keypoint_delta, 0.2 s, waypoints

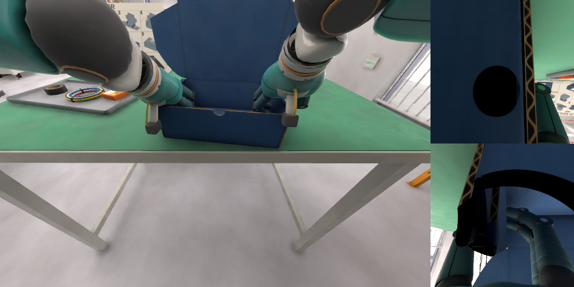R 140 158 312, 15 79 60, -98 5 18, 4, tips 0 -9 141, 12 13 144, -12 12 144. L -92 158 347, 11 62 77, -99 0 15, 5, tips 0 13 145, 12 -9 145, -12 -9 146. Base. Head 0 40. Camera 195, 0 64 77, 100 0 0

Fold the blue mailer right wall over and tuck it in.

R500501500495501501504500499t500518490i500488495m500484493 L498505499506496502496496503t500493497i500504498m500506498 B500500500 E501500
